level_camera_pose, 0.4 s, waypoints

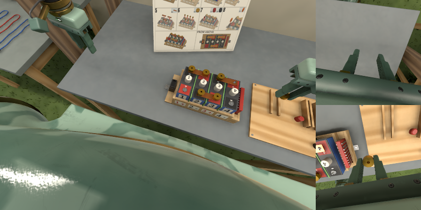R 401 347 179, 1 100 0, 96 -1 -28, 25. L -249 322 353, 0 100 0, -89 0 45, 42. Base. Head 19 68. Camera 496, 0 92 38, 100 0 0
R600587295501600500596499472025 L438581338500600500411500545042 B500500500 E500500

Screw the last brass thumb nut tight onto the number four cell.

R582582308501600500587500549000
